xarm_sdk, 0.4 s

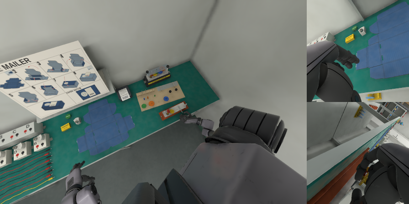R 167 -392 842, 95 -29 -14, 25 93 -25, 6, tips 15 32 109, 22 61 110, 5 43 74, -11 40 66, -27 37 60. L 381 347 1005, 0 0 -100, -100 0 0, 96, tips 15 12 123, 26 -105 124, 5 -106 125, -16 -106 122, -40 -102 103. Base. Camera 197 -42 1728, 24 -27 -93, -74 -67 0
right.set_servo_cartesian([167.1, -392.1, 842.1, -118.7, 73.2, -134.7])
right.set_gripper_position(50)
right.move_thumb(15.4, 31.5, 108.5)
right.move_index(22.1, 61.1, 109.9)
right.move_middle(5.0, 43.1, 73.7)
right.move_ring(-11.3, 40.1, 66.0)
right.move_little(-27.0, 37.2, 59.6)
left.set_servo_cartesian([381.3, 347.3, 1004.9, -180.0, 0.0, -90.0])
left.set_gripper_position(850)
left.move_thumb(15.0, 12.0, 123.1)
left.move_index(25.9, -105.4, 124.4)
left.move_middle(5.0, -106.2, 125.3)
left.move_ring(-16.1, -106.3, 121.7)
left.move_little(-39.7, -102.0, 103.2)
base.move(0.0, 0.0, 0.0)

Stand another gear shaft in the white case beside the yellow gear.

right.set_servo_cartesian([183.2, -399.9, 840.4, -119.0, 73.2, -135.1])
right.set_gripper_position(33)
right.move_thumb(15.4, 33.5, 108.5)
right.move_index(22.2, 59.1, 109.9)
right.move_middle(5.0, 42.8, 73.1)
right.move_ring(-11.5, 40.4, 65.4)
right.move_little(-27.0, 37.2, 59.7)
